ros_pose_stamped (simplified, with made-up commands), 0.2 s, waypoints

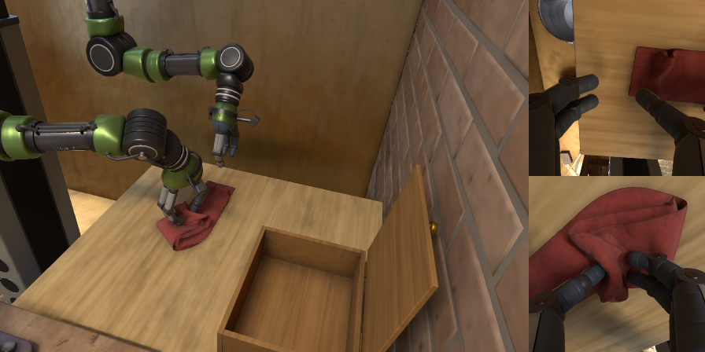R 439 -46 834, 0 1 -100, -53 -85 0, 24, tips 0 -21 145, 12 20 147, -12 20 146. L 460 147 880, 0 0 -100, 2 -100 0, 38, tips 0 28 145, 12 -27 146, -12 -27 147. Base. Camera 744 -613 1387, -18 80 -57, 96 27 7
right_pose: {position: {x: 0.4386, y: -0.0457, z: 0.8339}, orientation: {x: -0.962, y: 0.273, z: 0.002, w: 0.002}}
right_gripper: {position: 0.0244}
right_thumb: {thumb_x: 0.0000, thumb_y: -0.0213, thumb_z: 0.1454}
right_index: {index_x: 0.0115, index_y: 0.0204, index_z: 0.1468}
right_middle: {middle_x: -0.0115, middle_y: 0.0200, middle_z: 0.1464}
left_pose: {position: {x: 0.4597, y: 0.1473, z: 0.8795}, orientation: {x: -1.000, y: -0.008, z: 0.000, w: 0.000}}
left_gripper: {position: 0.0378}
left_thumb: {thumb_x: 0.0000, thumb_y: 0.0282, thumb_z: 0.1453}
left_index: {index_x: 0.0115, index_y: -0.0269, index_z: 0.1465}
left_middle: {middle_x: -0.0115, middle_y: -0.0266, middle_z: 0.1466}
base: {forward: 0.0000, left: 0.0000, turn_left: 0.000}

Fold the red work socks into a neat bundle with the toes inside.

right_pose: {position: {x: 0.4357, y: -0.0566, z: 0.8792}, orientation: {x: -0.962, y: 0.273, z: 0.002, w: 0.002}}
right_gripper: {position: 0.0241}
right_thumb: {thumb_x: 0.0000, thumb_y: -0.0211, thumb_z: 0.1453}
right_index: {index_x: 0.0115, index_y: 0.0206, index_z: 0.1463}
right_middle: {middle_x: -0.0115, middle_y: 0.0199, middle_z: 0.1464}
left_pose: {position: {x: 0.4603, y: 0.1106, z: 0.8447}, orientation: {x: -1.000, y: -0.007, z: -0.001, w: 0.000}}
left_gripper: {position: 0.0381}
left_thumb: {thumb_x: 0.0000, thumb_y: 0.0280, thumb_z: 0.1448}
left_index: {index_x: 0.0115, index_y: -0.0270, index_z: 0.1464}
left_middle: {middle_x: -0.0115, middle_y: -0.0269, middle_z: 0.1462}
base: {forward: -0.0003, left: -0.0001, turn_left: 0.000}
